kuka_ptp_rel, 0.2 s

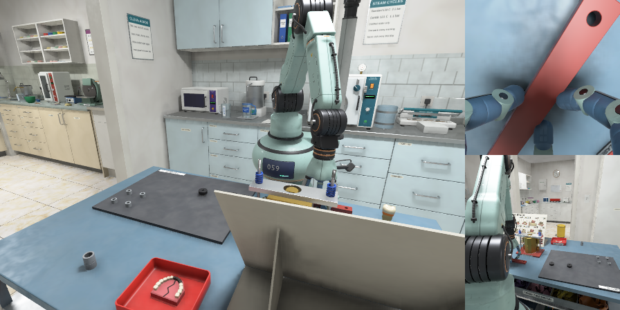R joints -27 32 118 -7 25 31, 382 196 886, 1 0 -100, 100 2 1, 30, tips 0 -26 147, 19 11 145, -18 11 146. Torso joints 308. Base. Camera 1071 222 1262, -86 -39 -32, -41 91 0

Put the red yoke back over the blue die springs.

PTP_REL {A1 1.52, A2 -3.11, A3 -3.52, A4 1.46, A5 6.54, A6 -3.10}
GRIP(15.0)
SET_middle({middle_x -1.0, middle_y -0.2, middle_z 0.0})
